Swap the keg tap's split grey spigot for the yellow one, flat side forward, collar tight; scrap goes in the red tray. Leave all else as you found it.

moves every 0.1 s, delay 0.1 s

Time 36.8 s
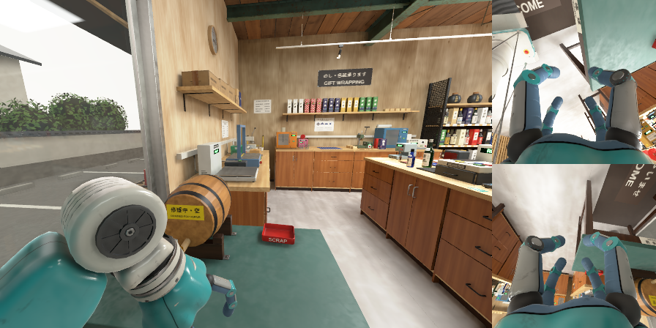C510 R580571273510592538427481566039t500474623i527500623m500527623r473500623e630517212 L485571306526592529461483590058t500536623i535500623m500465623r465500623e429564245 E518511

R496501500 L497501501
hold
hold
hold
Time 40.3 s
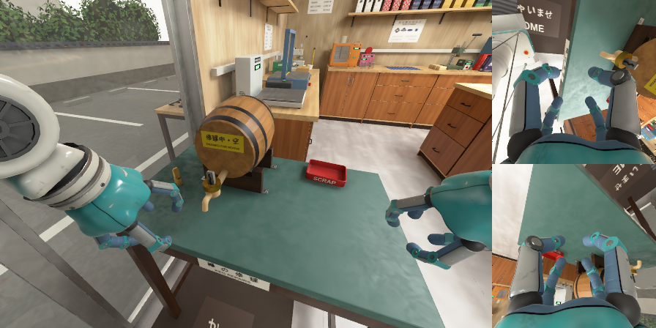C533 R564563293499592539412481543039t500474623i527500623m500527623r473500623e629509254 L464563299517592535437483576058t500536623i535500623m500465623r465500623e427555227 E502534

B556507534
R496502505 B547507536
B537504520
B523502511
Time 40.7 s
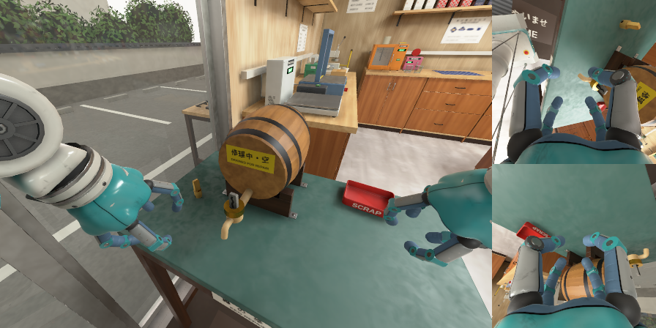C533 R565562294500592539412481543039t500474623i527500623m500527623r473500623e633509247 L465563299518592534437484576058t500536623i535500623m500465623r465500623e431555224 E502534

R508502492
hold
L502499493
R496501504
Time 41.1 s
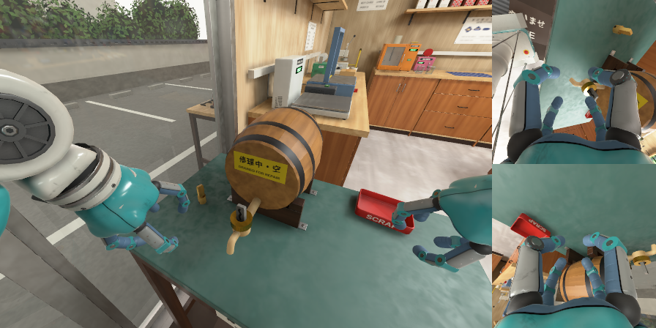C533 R567563294499592540412480543039t500474623i527500623m500527623r473500623e633508249 L467562299517592536438482576058t500536623i535500623m500465623r465500623e431556229 E502534

hold
hold
hold
hold
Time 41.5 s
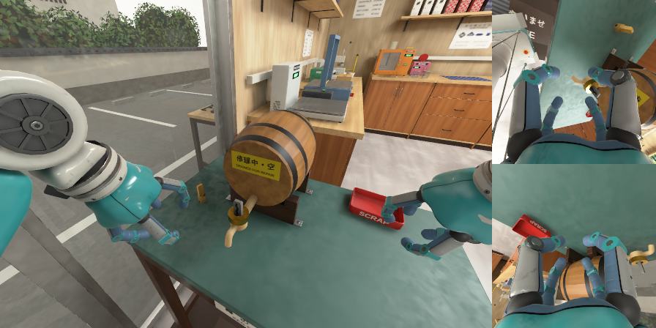C532 R565563299499592539412480543039t500474623i527500623m500527623r473500623e630510255 L465563304517592535437483576058t500536623i535500623m500465623r465500623e429556235 E502534

hold
hold
R503498490 L508496493500506503500 B500500500
L511497500499512506500
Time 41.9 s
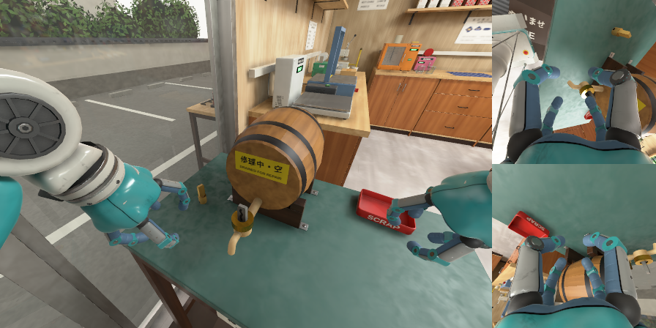C533 R567563294499592539412481543039t500474623i527500623m500527623r473500623e634508245 L467563299517593534438483577058t500536623i535500623m500465623r465500623e432555227 E502534

L514501513497519509500
L519504522495526511500
L521505526494529511500e505488540
L521506525494529511500e509487535
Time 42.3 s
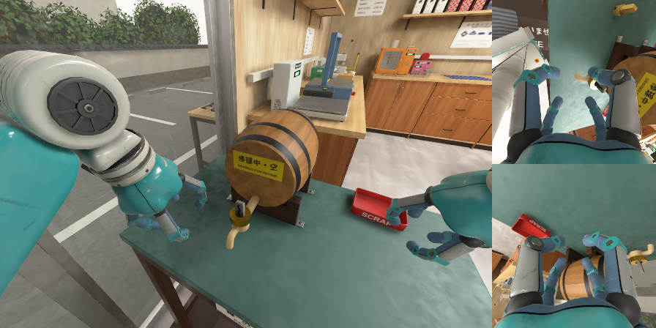C532 R566563297499592540412480543039t500474623i527500623m500527623r473500623e631509255 L474563308512596526468479593058t500536623i535500623m500465623r465500623e430552252 E502534

L523507523494529510500e510486533
L525507520494529509500e509484532
L529507516493529508500e506480535
L531506511493529507500e504474538
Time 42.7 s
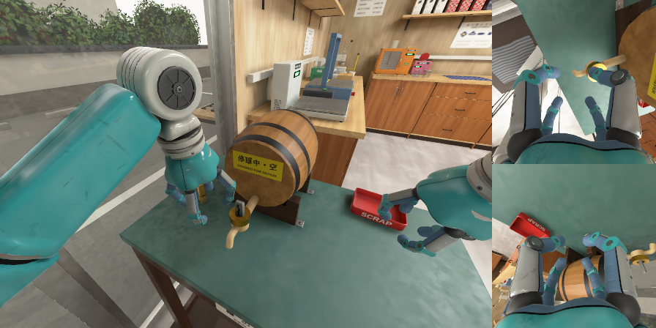C532 R565563298499592539412481543039t500474623i527500623m500527623r473500623e631509253 L485565315507599512513487598058t500536623i535500623m500465623r465500623e434543267 E502534

L529505505494526505500e504473534
L527503498496521503500e506475529
L521502494497515502500e505479522
L513504500498510501500e504483516
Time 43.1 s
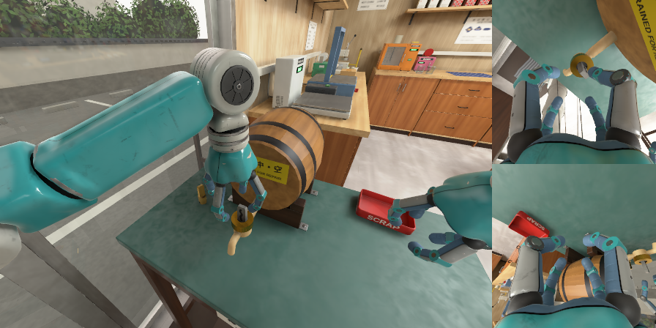C533 R567563294499592539412480543039t500474623i527500623m500527623r473500623e634508247 L497566314501600502547497588058t500536623i535500623m500465623r465500623e437531276 E502534

L505505506498505500500e502490509
hold
hold
hold
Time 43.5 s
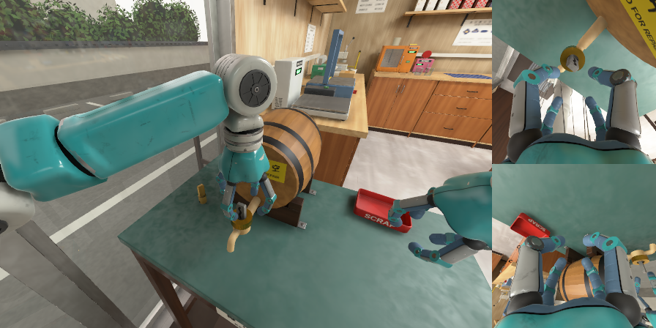C533 R567563294499592539412481543039t500474623i527500623m500527623r473500623e634508247 L500568315500600500553500585058t500536623i535500623m500465623r465500623e438529279 E502534

hold
L500500498
L499501501
L500502502
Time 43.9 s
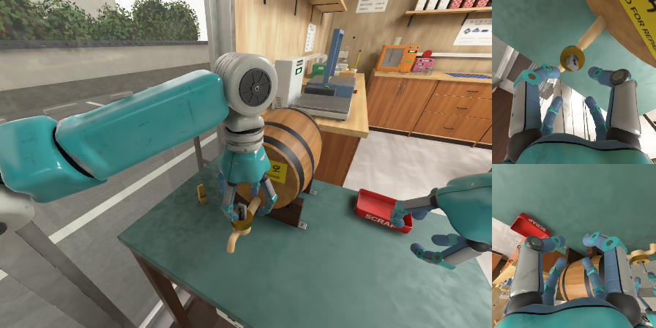C533 R567563294499592540412480543039t500474623i527500623m500527623r473500623e634508248 L500567314501600501553499585058t500536623i535500623m500465623r465500623e438529280 E502534

hold
hold
hold
hold
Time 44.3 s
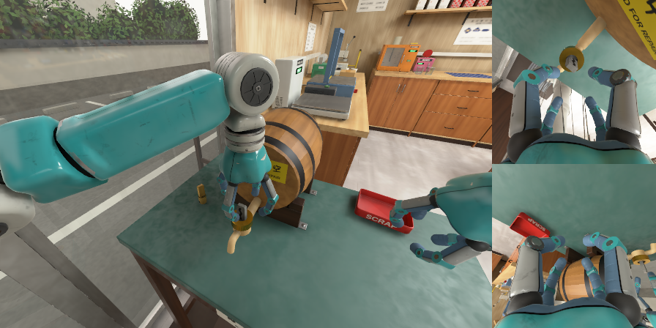C533 R567563294499592539412480543039t500474623i527500623m500527623r473500623e634508247 L501567314501600500553499585058t500536623i535500623m500465623r465500623e438529279 E502534

L497505506
L495509511e496495505
L495515512e494493507
L495521511
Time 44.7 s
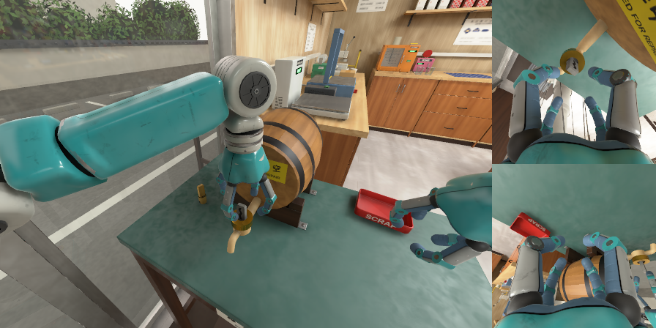C533 R567563294499592539412480543039t500474623i527500623m500527623r473500623e634508247 L499569316501600500553499585058t500536623i535500623m500465623r465500623e437527280 E502534

L496525507
L498526503
L500523501
L499520501
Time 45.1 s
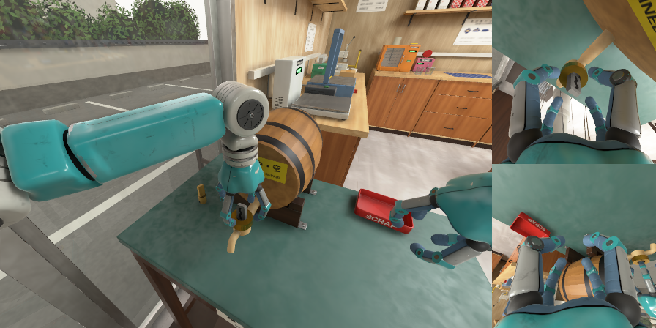C533 R567563294499592539412480543039t500474623i527500623m500527623r473500623e634508247 L499580318501600500553500585058t500536623i535500623m500465623r465500623e437529279 E502534

L499515501
L499510501
L500506501
hold
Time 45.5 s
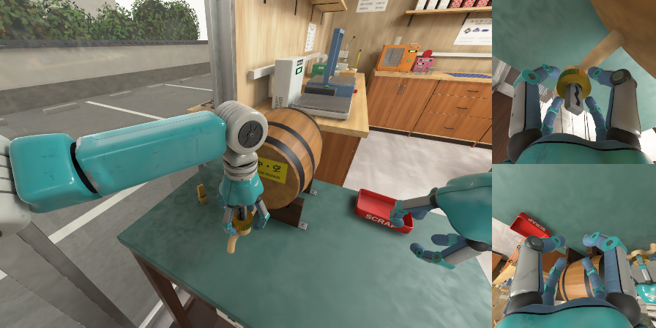C533 R567563294499592539412480543039t500474623i527500623m500527623r473500623e634508247 L499584319501600500553499585058t500536623i535500623m500465623r465500623e438529278 E502534

hold
hold
hold
hold
